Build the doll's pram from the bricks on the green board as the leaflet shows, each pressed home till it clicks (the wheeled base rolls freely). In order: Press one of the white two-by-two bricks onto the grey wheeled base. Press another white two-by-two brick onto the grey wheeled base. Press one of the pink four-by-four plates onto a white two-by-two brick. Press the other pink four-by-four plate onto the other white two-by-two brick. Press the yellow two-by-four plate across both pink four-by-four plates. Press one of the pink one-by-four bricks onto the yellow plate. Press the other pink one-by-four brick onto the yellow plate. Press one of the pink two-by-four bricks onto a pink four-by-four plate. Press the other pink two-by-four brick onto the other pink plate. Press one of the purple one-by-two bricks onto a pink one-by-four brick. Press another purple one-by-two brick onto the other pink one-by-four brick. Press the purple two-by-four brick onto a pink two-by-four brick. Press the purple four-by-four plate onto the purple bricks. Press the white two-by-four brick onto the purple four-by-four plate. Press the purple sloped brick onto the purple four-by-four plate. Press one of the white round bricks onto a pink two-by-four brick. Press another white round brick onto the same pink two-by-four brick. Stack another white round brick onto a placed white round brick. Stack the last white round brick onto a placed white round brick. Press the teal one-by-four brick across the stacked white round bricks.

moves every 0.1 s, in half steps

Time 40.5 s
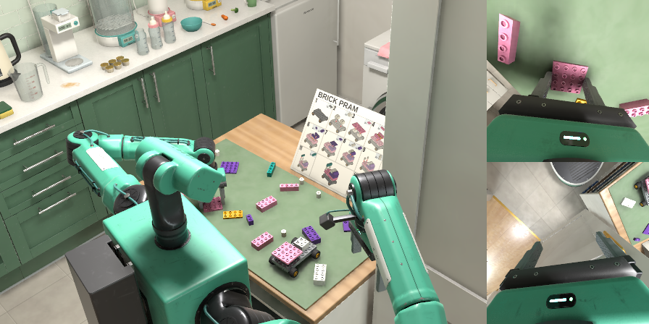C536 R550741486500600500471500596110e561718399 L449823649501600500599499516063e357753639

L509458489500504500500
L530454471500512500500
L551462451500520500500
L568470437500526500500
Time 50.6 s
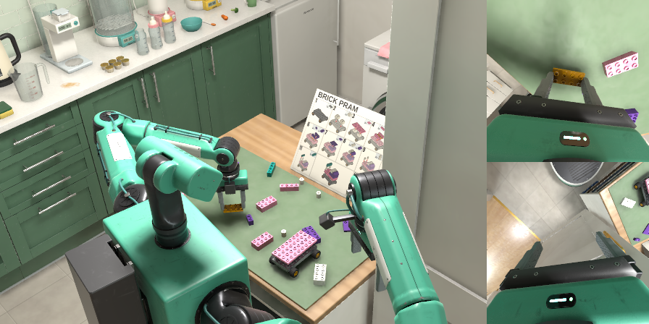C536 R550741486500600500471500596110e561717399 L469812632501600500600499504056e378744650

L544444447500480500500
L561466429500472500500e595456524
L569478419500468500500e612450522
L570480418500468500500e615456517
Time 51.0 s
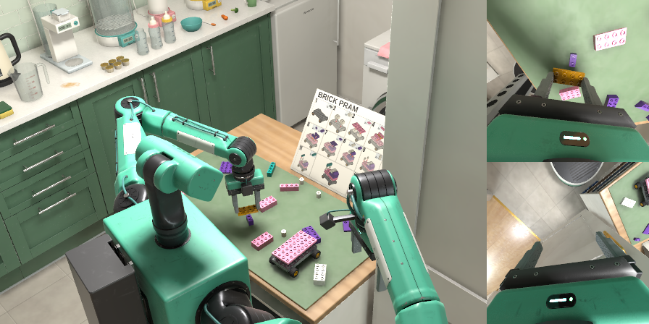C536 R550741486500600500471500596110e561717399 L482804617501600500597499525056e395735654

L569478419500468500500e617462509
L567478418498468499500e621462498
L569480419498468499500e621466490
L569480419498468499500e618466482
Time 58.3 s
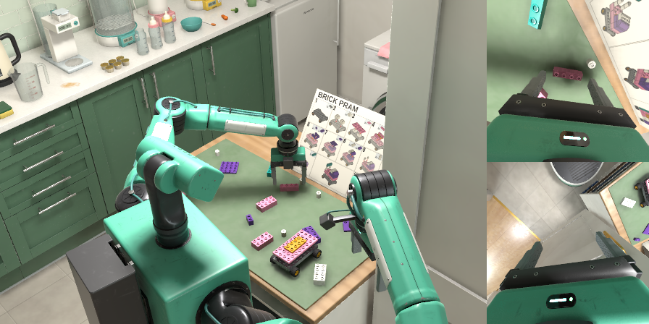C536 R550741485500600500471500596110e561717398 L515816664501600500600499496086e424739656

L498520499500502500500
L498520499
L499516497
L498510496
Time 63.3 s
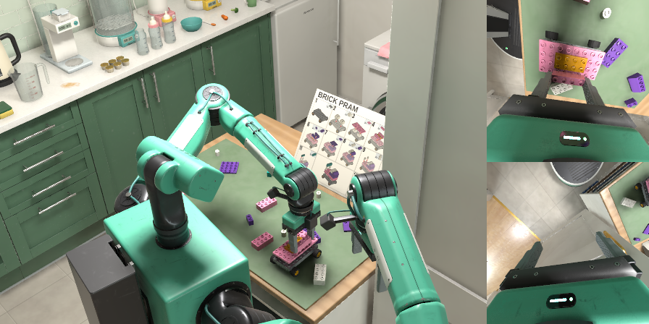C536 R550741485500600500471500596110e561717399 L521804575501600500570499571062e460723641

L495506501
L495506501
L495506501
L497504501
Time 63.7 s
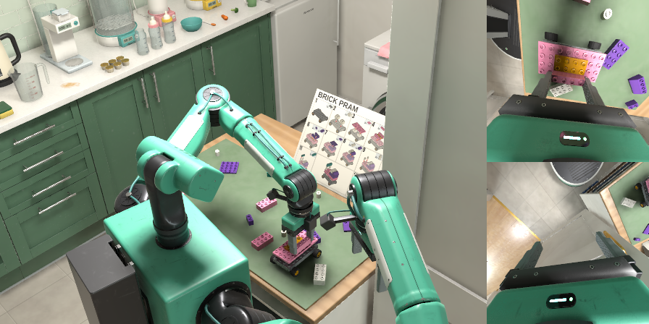C536 R550741485500600500471500596110e561717399 L520805575501600499571499571062e460724642

L497506501
L497508501
L497510501
L496514502
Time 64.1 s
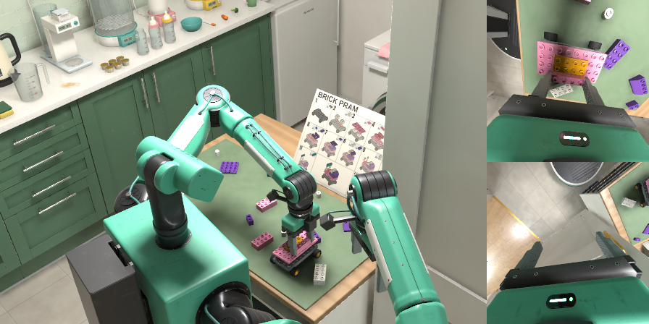C536 R550741485500600500471500596110e561717399 L520806575501600500570499571062e461724642

L496514502
hold
hold
L496506500
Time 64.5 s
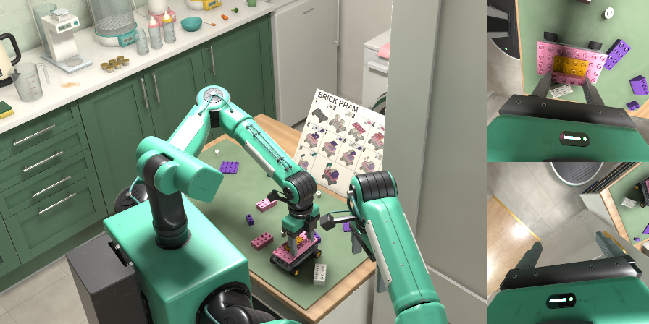C536 R550741485500600500471500596110e561717399 L520807575501600499571500571062e460725642

L497500501500500500510
L497498501
hold
hold
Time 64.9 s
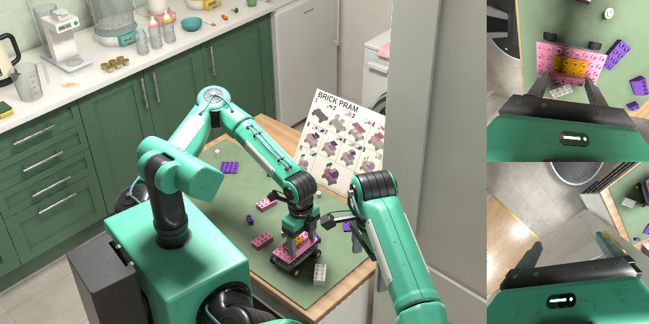C536 R550741485500600500471500596110e561718399 L520807575501600499570500571072e460725642

L496494500501500498500
L494476503
L488460509500498500500e480476503
L465464529500492500500e452478516
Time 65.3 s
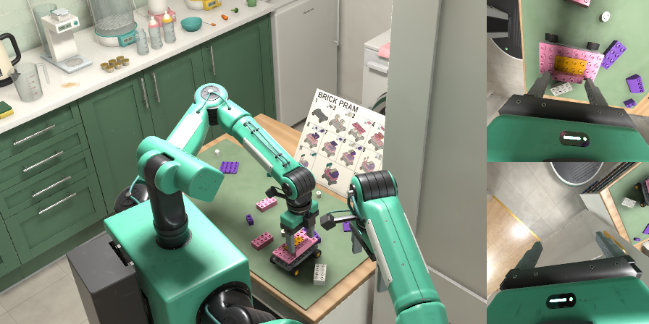C536 R550741485500600500471500596110e561718399 L519802576502600500570499571072e458722642

L437478549500486500514e422492532
L419494566500484500500e398506541
L412506574500484500500e385516540
L409512575500484500500e377524534
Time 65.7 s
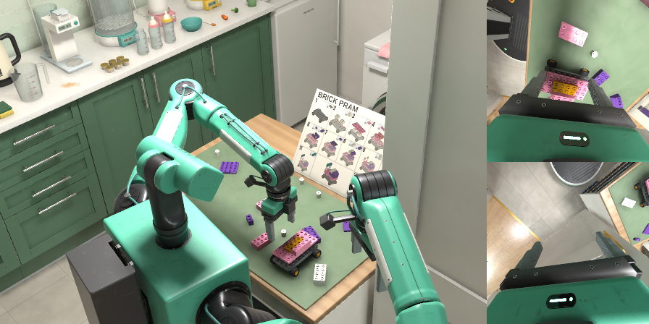C536 R550741485500600500471500596110e561717398 L504800589502600500562499579086e437722650

L410510573500482500500e371528525
L409510570502482501500e368532517
L408510572501482503500e364540508
L410510573499482502500e362544495
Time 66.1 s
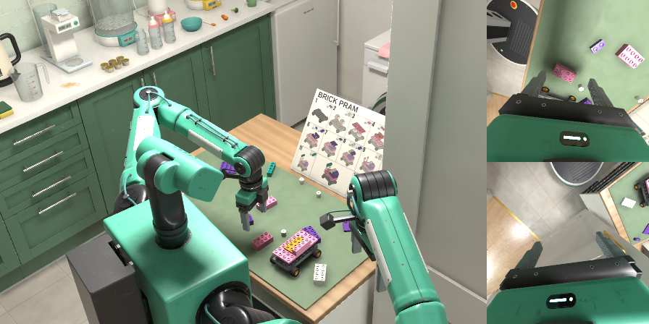C536 R550741485500600500471500596110e561717398 L484803606502600500551499586086e407730655

L412512574500482500500
L410512573502484501500
L410510573502484501500
L410510573502482501500
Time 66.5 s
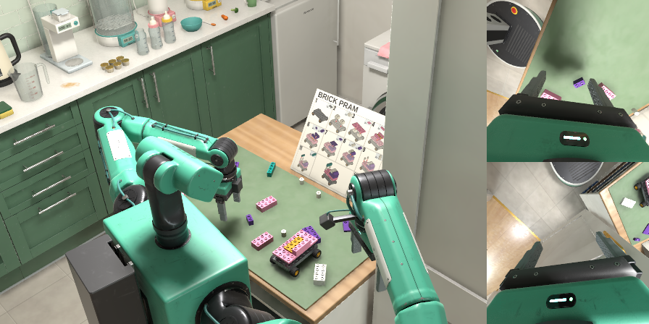C536 R550741486500600500471500596110e561718399 L465806622502600500539499592086e375743649

L412512574502482501500
L412512574501482503500
L409510575501482503500
L409510575502482501500e424558431
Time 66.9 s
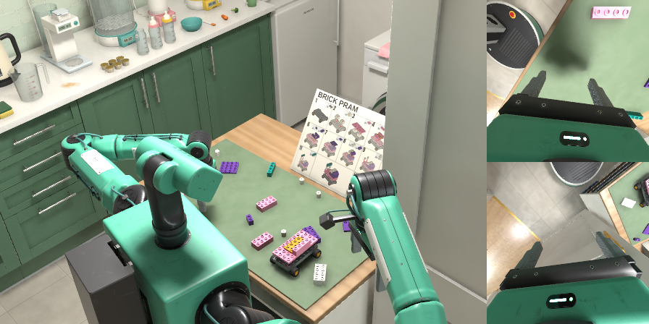C536 R550741486500600500471500596110e561718399 L445809638502600500526500597086e352756635

L410510573502482501500e438554435
L418510568502484501500e449538444
L426512561502486501500e464526454
L444516546501490503500e477520468
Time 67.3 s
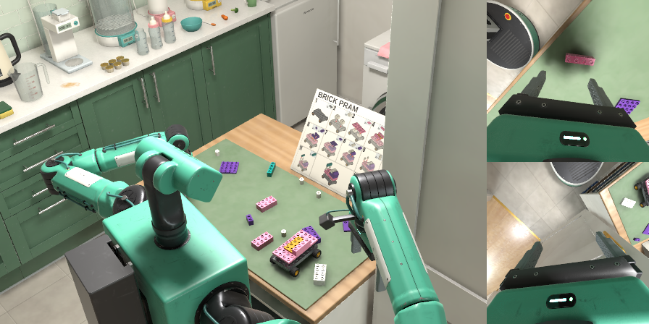C536 R550741486500600500471500596110e561718399 L427811653502600500514500599086e340766622

L463518532502492501500
L480518519
L489514507
hold
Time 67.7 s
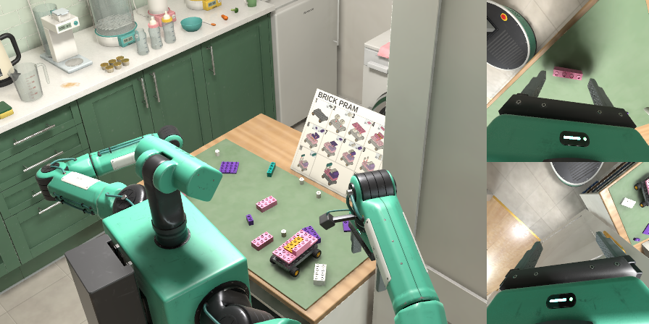C536 R550741486500600500471500596110e561717399 L422816657501600500511500599086e337768619

hold
hold
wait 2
L502498497
hold
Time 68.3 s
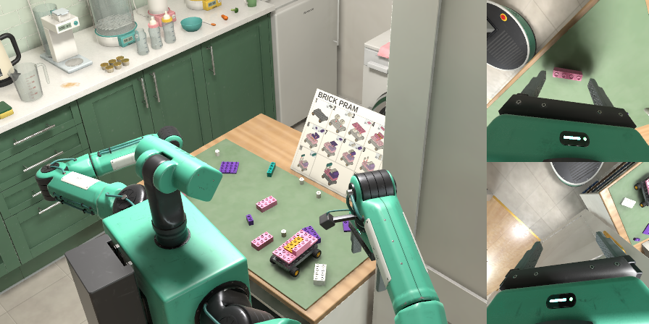C536 R550741486500600500471500596110e561717399 L422816657501600501511499599086e337768619

hold
hold
L498510499
L498520499
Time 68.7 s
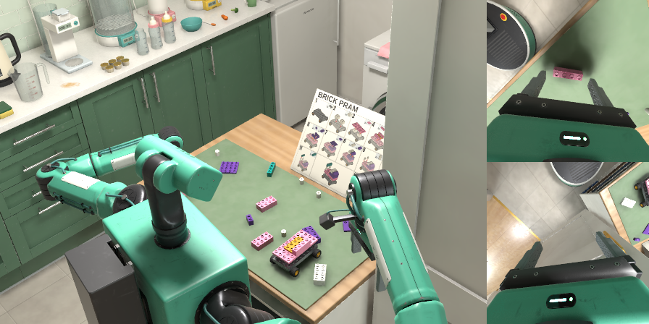C536 R550741486500600500471500596110e561717399 L422817657501600500511499599086e337767619

L499520497
L499516497
L499510497
L498504499499500502460
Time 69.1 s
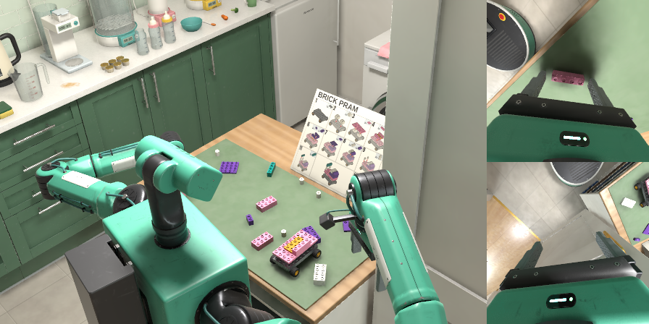C536 R550741486500600500471500596110e561717399 L422821657501600501511499599086e337767619

L498502499499500502460
L499500497500500500460
L499498497501500498460
L499498497500500500490
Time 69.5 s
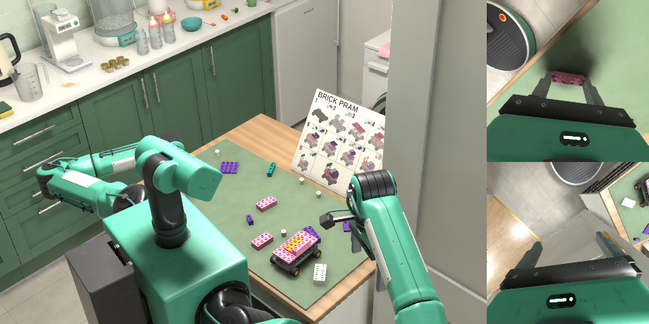C536 R550741486500600500471500596110e561717399 L422821657501600500511500599062e337767619

L499500497502500501490
L498502499502500501490
hold
hold
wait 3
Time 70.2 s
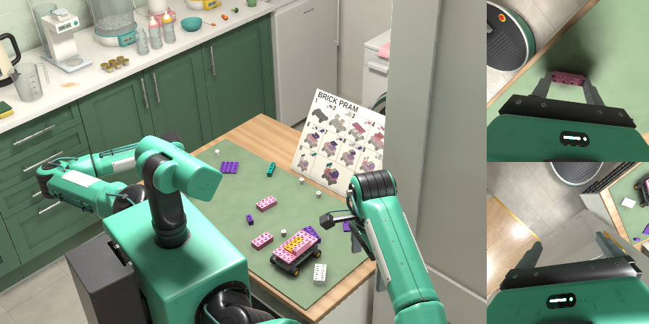C536 R550741485500600500471500596110e561717399 L422821657500600501511499599062e337766619

L503478495e502504504
L511456488500502500500e507506508
L536454470500508500500e517494523
L558464450500512500500e530478540
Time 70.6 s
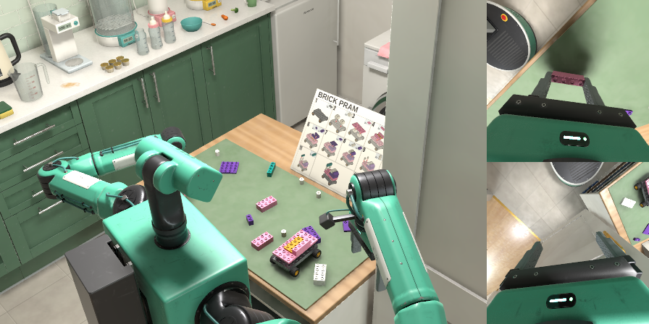C536 R550741486500600500471500596110e561717399 L426815654501600501513499599062e339767621

L576474435500516500500e545466555
L584478428498520499500e556456564
L588482426498520499500e569450569
L588482426498520499500
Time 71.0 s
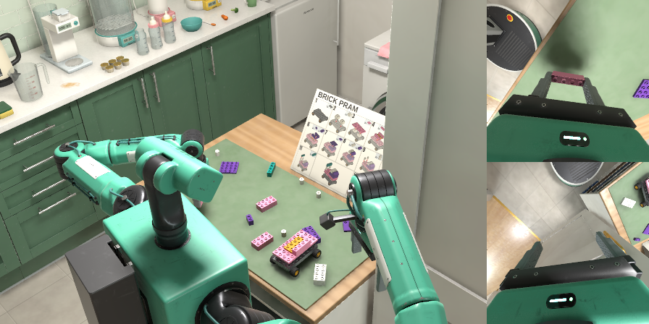C536 R550741486500600500471500596110e561718399 L444810640500600501527499596062e351758635

L588482426498520499500
L587484423498520499500
L589482424499520497500
L589482424499520497500e629426548
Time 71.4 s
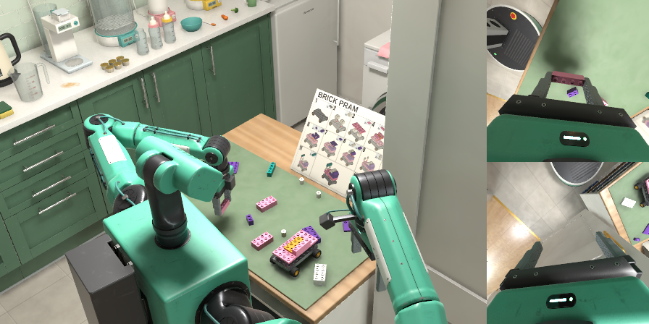C536 R550741486500600500471500596110e561717399 L464806624501600501541499591062e374743649

L588482426498518499500
L590482427500518500500
L591482425499520497500
L588482426499520497500e642452500
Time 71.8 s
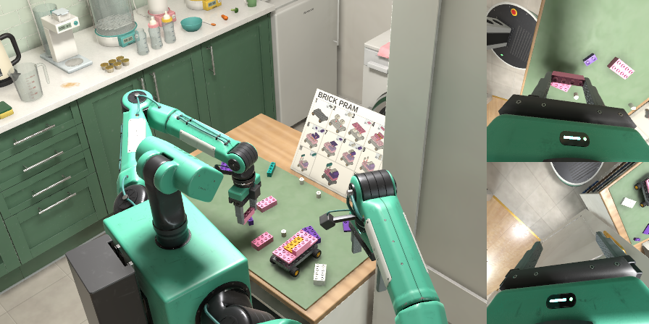C536 R550741485500600500471500596110e561718399 L483803607501600501554499584062e405729654

L588482426498520499500e638454491
L588482426498520499500
L582484432498518499500
L573488440499516497500
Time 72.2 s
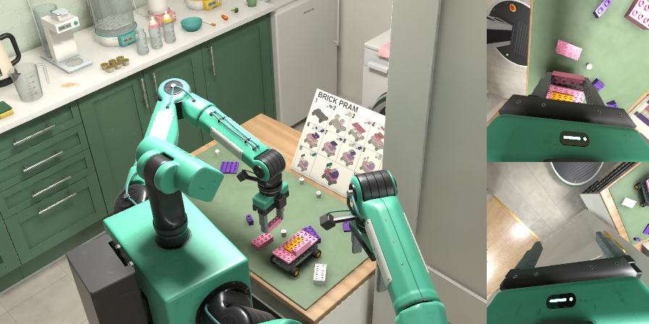C536 R550741485500600500471500596110e561717399 L502799592500600500565500576062e434721651

L555502455499512497500e577492477
L536514470499508497500
L518518485500504500500
L506514494
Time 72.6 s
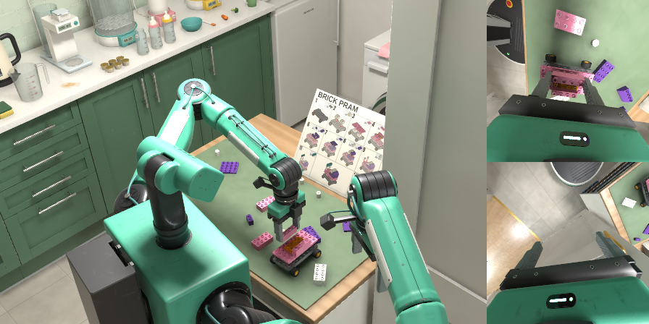C536 R550741485500600500471500596110e561717399 L511801584501600500570499571062e447721647

hold
L497500501
hold
hold
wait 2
